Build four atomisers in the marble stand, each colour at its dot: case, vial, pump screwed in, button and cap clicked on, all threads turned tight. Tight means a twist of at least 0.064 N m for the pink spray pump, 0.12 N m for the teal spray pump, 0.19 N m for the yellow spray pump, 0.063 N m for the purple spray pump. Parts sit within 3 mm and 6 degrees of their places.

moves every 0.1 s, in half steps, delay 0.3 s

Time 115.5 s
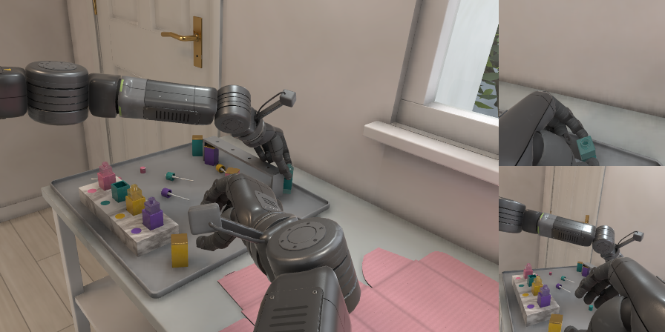C526 R490577364446570547510450586036t515521624i521572625m504572625r488573622l472575609e494555248 L527601456549587492484500401014t515477624i515438626m506457574r490460566l479461559e421552420

Li500506500
Lt500499500i500503499
Lt500492499i501506497m500500499r500500499
Lt501486497i502510495m500500497r500500497l500499498
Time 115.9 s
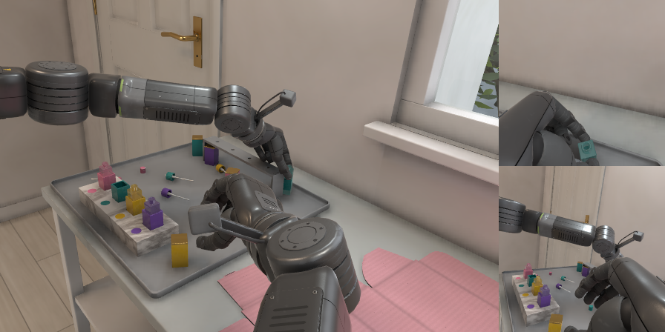C526 R490577364446570547510450586036t515521624i521572625m504572625r488573622l472575609e494555248 L527601456549587492484500401012t515477624i516444626m506457574r490460566l479461559e421552420

Lt501483496i502513495l501500497
Lm500500497r500500497l501499497
Lm500500497r500500497l501499498
Lm500500497r500500497l500500498
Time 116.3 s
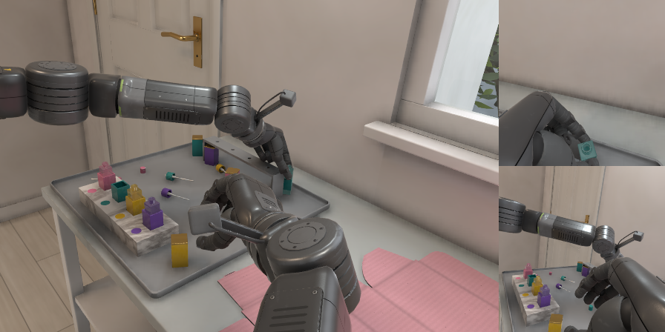C526 R490577364446570547510450586036t515521624i521572625m504572625r488573622l472575609e494555248 L527601456549587492484500401010t515476624i516446625m506457572r490460564l479461558e421552420

Lm500500497r500500497l500500498
hold
Lm500500497r500499497l500499498
L496484499
L496458499500504500500m500500497l500499498
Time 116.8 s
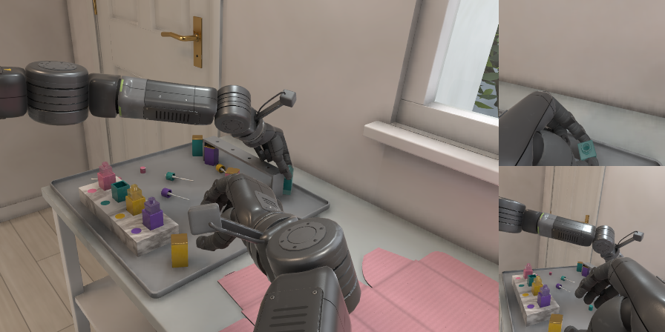C526 R490577364446570547510450586036t515521624i521572625m504572625r488573622l472575609e494555248 L527601456549587492484500401009t515475624i516445625m506456568r491460560l479460554e421552420

L489426499500508500500r499499498
L481400497500512500500
L464390491500516500500i503514495m500499498r499499499l500499499e450442563
L446394483499518498500e433442576
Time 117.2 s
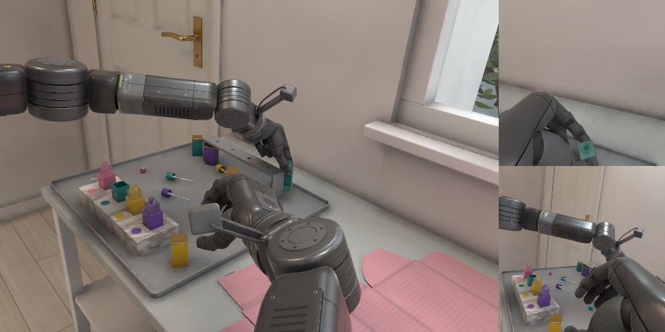C526 R490577364446570547510450586036t515521624i521572625m504572625r488573622l472575609e494555248 L527597456549587491482500402009t515475624i516445626m506456565r491459557l479459552e420551421

L424410477500520500500e416450580
L406428473498522501500e405464579
L397446469498524501500e399474572
L390466467498524501500e395486565
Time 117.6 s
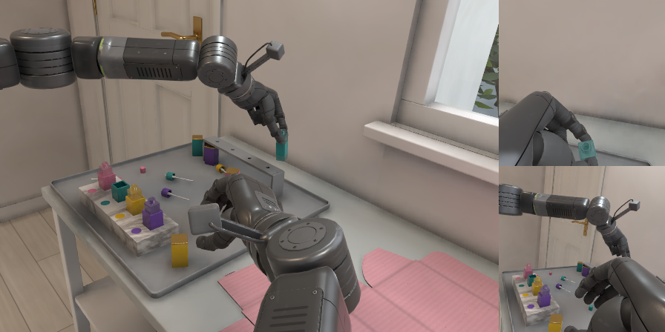C526 R490577364446570547510450586036t515521624i521572625m504572625r488573622l472575609e494555248 L521580454549587488474501403009t514475624i518445626m506455563r490458556l478458551e411541433

L385480464498524501500t503486497r500499500e393492555
L383492465498524501500
L381500463498524501500
L383512465498524501500
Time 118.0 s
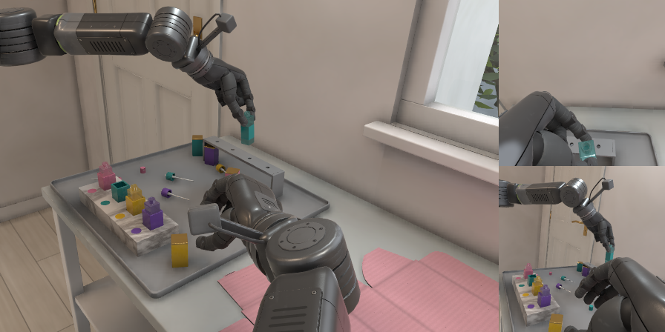C526 R490577364446570546510450586036t515521624i521572625m504572625r488573622l472575609e494555248 L500568447546586480459501409009t514475624i518445626m506455562r490458556l478458551e392535447

L385518464499524502500
L387526464499522502500e393516518
L387530464498522501500t504486497e391516510
L389534465498522501500e391516502
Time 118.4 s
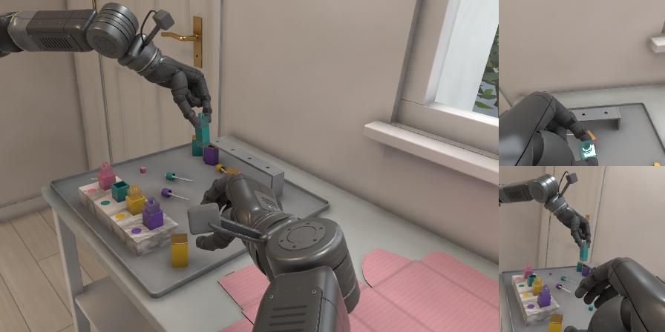C526 R490577364446570547510450586036t515521624i521572625m504572625r488573622l472575609e494555248 L478569440543586473445501416009t515475624i518445626m506455562r490457556l478458551e371536456

L392538466500522500500e391516494
L399542469500518500500e399520487
L414544473498516501500
L439538481498512501500
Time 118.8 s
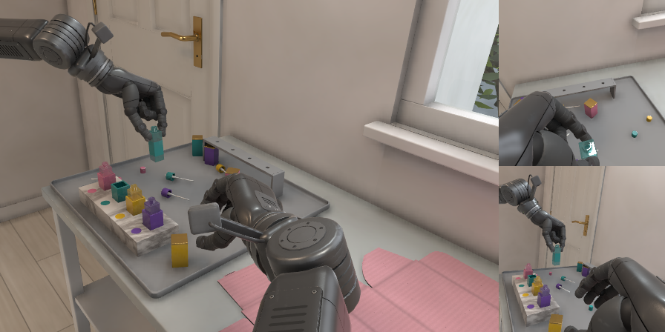C526 R490577365446570547510450586036t515521624i521572625m504572625r488573622l472575609e494555248 L456574434538587467434501425010t517475624i518445626m506455562r490457556l478458551e350539458

L466528488
hold
L496502499
hold
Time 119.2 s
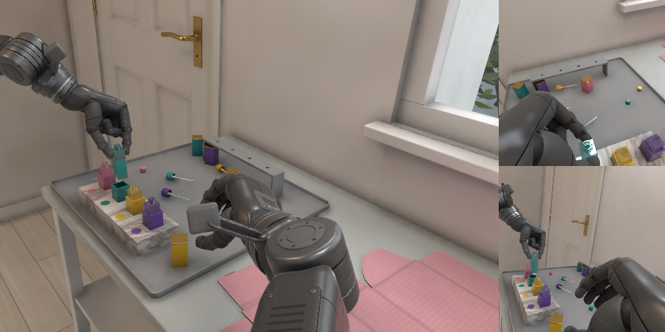C526 R490577365446570546510450586036t515521624i521572625m504572625r488573622l472575609e494555248 L442582429535586464427501431010t517475624i518445626m506455562r490457556l478458551e333543456

hold
L501502504498494501500
L504508507496490501500
L504508507496490499500
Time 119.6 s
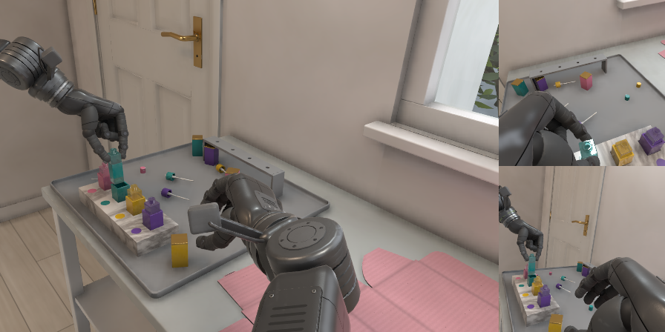C526 R490577365446570546510450586036t515521624i521572625m504572625r488573622l472575609e494555248 L441584429535586463427500432010t517475624i518445626m506455562r490457556l478458551e331544455

hold
hold
hold
hold
